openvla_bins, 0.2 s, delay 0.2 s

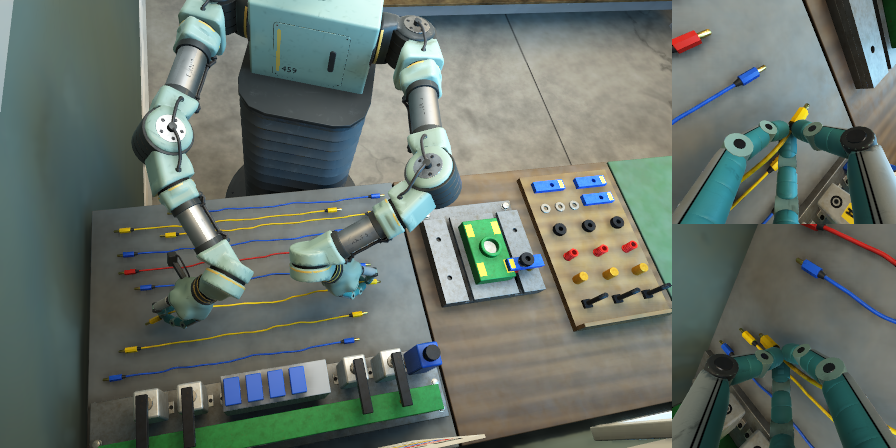R -358 192 1044, -67 41 62, 72 15 68, 0, tips 0 -9 145, 8 1 149, -7 0 149. L 57 136 1134, 45 28 85, 87 -34 -35, 4, tips 0 17 145, 6 1 148, -6 1 148. Base. Camera 1134, 13 -42 -90

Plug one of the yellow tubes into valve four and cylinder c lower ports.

126 127 123 132 122 110 16 128 128 128 128 128 128 128 128 128 125 127 122 126 135 148 7 128 128 128 128 128 128 128 128 128 128 128 128
